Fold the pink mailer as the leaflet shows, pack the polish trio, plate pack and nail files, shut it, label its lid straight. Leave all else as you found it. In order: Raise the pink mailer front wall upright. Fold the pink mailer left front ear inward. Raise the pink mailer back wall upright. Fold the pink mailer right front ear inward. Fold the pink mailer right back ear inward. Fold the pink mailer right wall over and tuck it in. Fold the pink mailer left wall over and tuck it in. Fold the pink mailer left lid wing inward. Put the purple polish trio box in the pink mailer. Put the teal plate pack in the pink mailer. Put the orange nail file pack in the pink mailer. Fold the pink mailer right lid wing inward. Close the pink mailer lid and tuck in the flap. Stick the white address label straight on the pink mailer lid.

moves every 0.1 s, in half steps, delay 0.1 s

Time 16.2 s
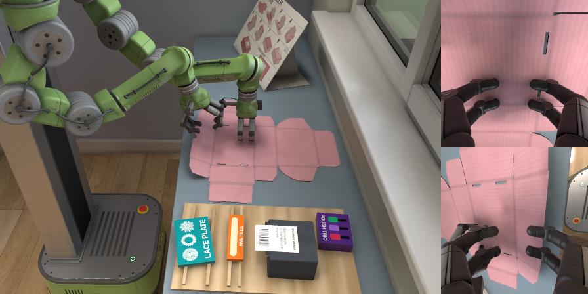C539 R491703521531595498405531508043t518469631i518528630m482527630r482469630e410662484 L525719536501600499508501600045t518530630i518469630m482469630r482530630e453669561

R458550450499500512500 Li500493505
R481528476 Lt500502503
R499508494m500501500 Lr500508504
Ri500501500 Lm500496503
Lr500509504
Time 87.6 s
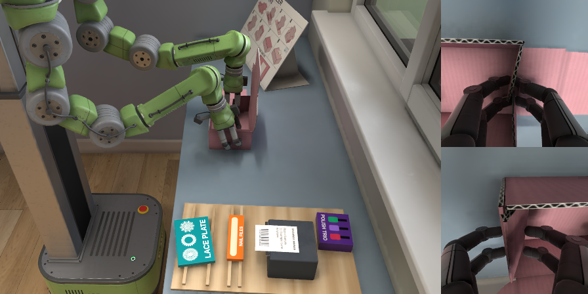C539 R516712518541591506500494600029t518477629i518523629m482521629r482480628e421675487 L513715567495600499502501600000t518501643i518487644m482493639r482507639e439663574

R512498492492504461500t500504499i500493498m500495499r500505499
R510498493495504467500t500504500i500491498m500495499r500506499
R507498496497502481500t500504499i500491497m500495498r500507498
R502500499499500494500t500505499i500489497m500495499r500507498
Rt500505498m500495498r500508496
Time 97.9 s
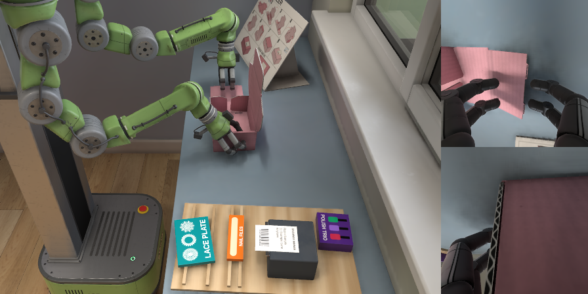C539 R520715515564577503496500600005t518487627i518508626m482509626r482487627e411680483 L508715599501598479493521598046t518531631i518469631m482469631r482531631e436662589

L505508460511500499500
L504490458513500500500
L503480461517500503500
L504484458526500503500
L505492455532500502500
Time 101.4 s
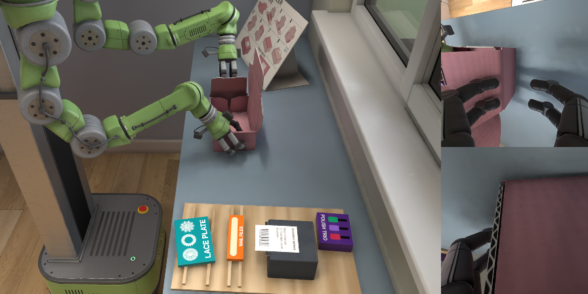C539 R520715515564577503495500600005t518487627i518508626m482509626r482487627e411680483 L510699576504585448494552585046t518531631i518469631m482469631r482531630e435656588

L507508428
L504522445
L502520468
hold
Lm500498501
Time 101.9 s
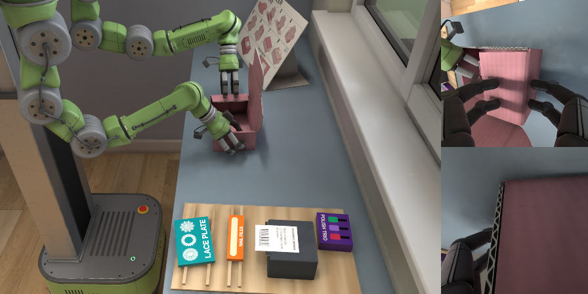C539 R520715515564577503495500600005t518487627i518508626m482509626r482487627e411680483 L511700562504585447494553585046t518531631i518470630m482470630r482531630e434658583

hold
hold
L502512499514500502500t500496500i500505501m500504501r500495501
L502520499528500502500t500494500
L502522499532500502500t500494500i500505500m500505500r500495500
L502524499531500500500t500501500i500506500m500505500r500495500
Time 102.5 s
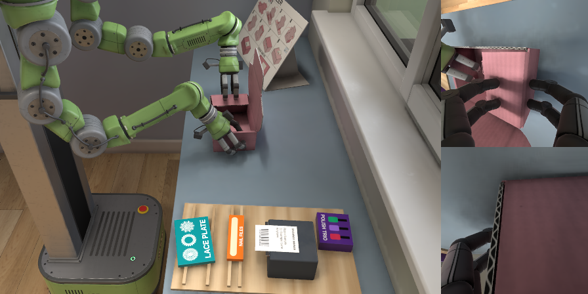C539 R520715515564577503495500600005t518487627i518508626m482509626r482487627e411680483 L511703562503590456494544589041t518528631i518471631m482471631r482528631e434658581

L505526502532500489500i500500499m500500499r500494500
L509528505531498476500t500502500i500501500m500501500r500499500
L512526505528496466500t500497499i500506498m500505498r500495498
L514524506526496463500i500507498
L516520506525494459500t500496499i500507498m500506498r500495498
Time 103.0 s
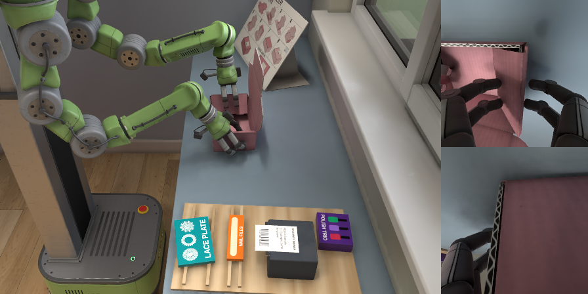C539 R520715515564577503495500600005t518487627i518508626m482509626r482487627e411680483 L513709564518597483496518598038t518528631i518473630m482475630r482523631e427665577

L519516506521494456500t500496499i500506499m500504499r500496499
L517508507516494456500t500496499i500505499m500504499r500496499
L515502508512494456500t500496499i500506499m500504499r500496499
L515500508509496460500t500496499i500508498m500505499r500495498
L513500509507498468500t500496499i500510497m500506498r500494498
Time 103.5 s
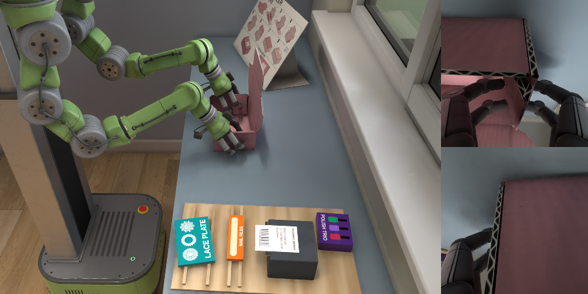C539 R520715515564577503495500600005t518487627i518508626m482509626r482487627e411680483 L518712566554584501494502600028t518521629i518478629m482482628r482517629e410674576

L510500506504498480500t500496499i500512497m500506499r500494498
Lt500496499i500512496m500505498r500494498
Li500512496m500505498
Lt500498499i500512495m500506497r500494497
Lt500498499i500512495r500493497
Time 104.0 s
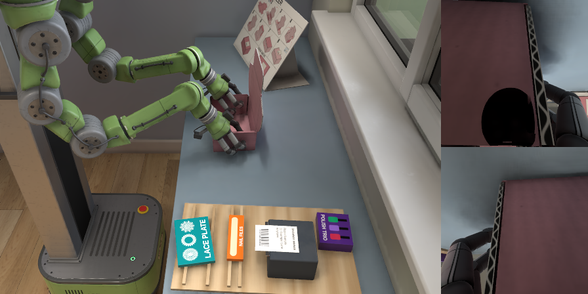C539 R520715515564577503496500600005t518487627i518508626m482509626r482487627e411680483 L520711566567574504493501600019t518515628i518481629m482486627r482513628e403676577

Lm500507497
Lt500498499i500512494r500492496
Li500513493m500508496
Lt500498499r500490495
Lt500497499i500514493m500509495
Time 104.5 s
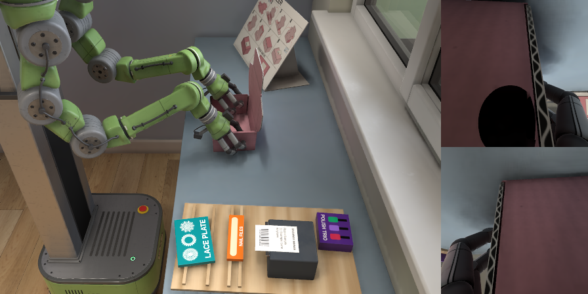C539 R520715515564577503496500600005t518487627i518508626m482509626r482487627e411680483 L520711566567574505493501600015t518514627i518483629m482487627r482513628e403676577

Lm500510495r500489494
L504500503t500497499i500515492m500511494r500488494
Lm500511494
Lt500496498i500514492m500511493r500487493
Lm500512493r500486492
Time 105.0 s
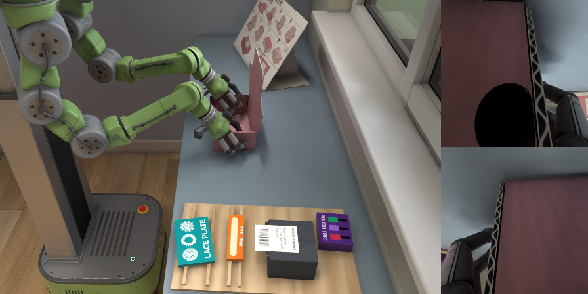C539 R520715515564577503496500600005t518487627i518508626m482509626r482487627e411680483 L520711567567574505493501600011t518513627i518486629m482488627r482512627e403676577

Li500515491
L504508503t500495497m500513492r500485491
L504520503i500516490m500514491
L501528502r500484490
L498538501t500494497m500515491
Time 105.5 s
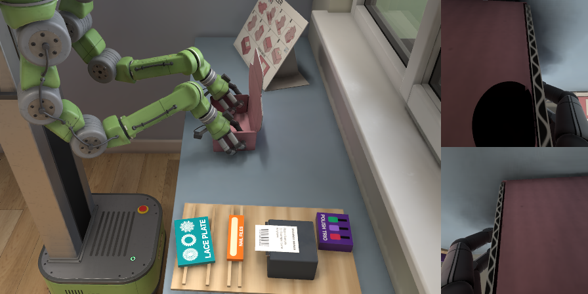C539 R520715515564577503496500600005t518487627i518508626m482509626r482487627e411680483 L520711567568574505492501600009t518512626i518487628m482488627r482512627e403677577

R496532497500500491500 L498542501i500513492r500483490
L496546500i500514491
L496550500t500493497m500515492
Lt501493496i500515490m500515491r500482489
Lt501492496m500516491r500481489
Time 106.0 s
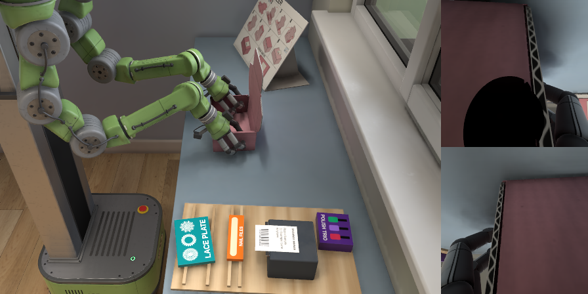C539 R520715515564577503496500600005t518487627i518508626m482509626r482487627e411680483 L520713567568574504493501600006t518512626i518490626m482490625r482512626e404677577

Lt500492495i500516489m500516490r500480488
Lt500491495m500517490
Li500517489
Lt500491495r500479487
hold
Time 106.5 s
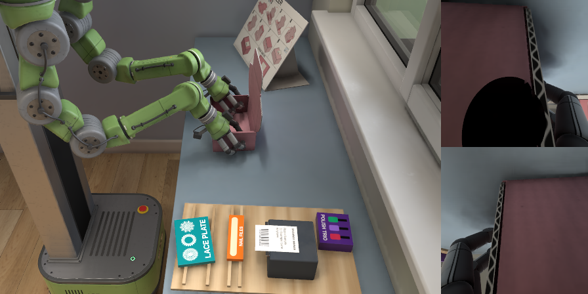C539 R519715515564577503496500600005t518487627i518508626m482509626r482487627e411680483 L520713567567575504493500600006t519512626i518491626m482490625r482512626e404677577

hold
L496552502t500492496i500515491m500515492r500481489
L496556502t500495497i500511494m500511495r500485492
Lt500497498i500508496m500509496r500487494
Lt500498499i500506497m500507497r500489495
